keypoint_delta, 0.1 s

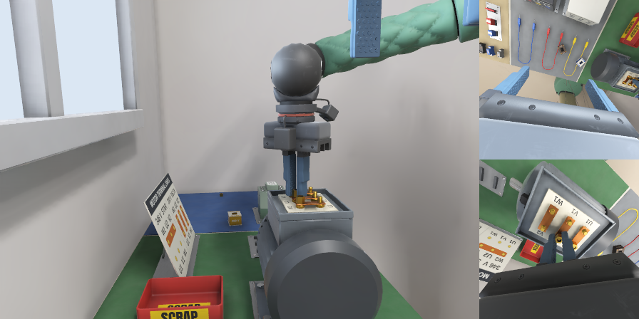R 97 159 615, 0 100 0, 74 0 -67, 12. L 104 -42 221, 0 100 0, -11 0 99, 110. Base. Camera 389, 0 16 99, 100 3 0

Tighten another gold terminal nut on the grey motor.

R501500499509499491490499508 L500500500500500500500500500 B500500500
